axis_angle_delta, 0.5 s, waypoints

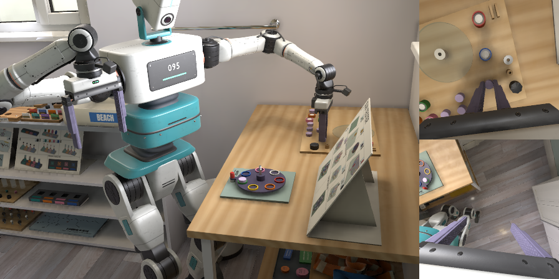R 262 -359 304, 0 0 -100, 0 -100 0, 128. L 384 518 29, 0 0 -100, 40 -92 0, 24. Base. Camera 1287 -889 748, -68 61 -40, 69 72 -7

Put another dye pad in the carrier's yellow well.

right position: 0.0 0.0 0.0
left position: 0.0 -0.7 3.5; rotation: 0.62 -0.77 0.16 0.3; gripper: 1.4
base: 0.0 0.0 0.0
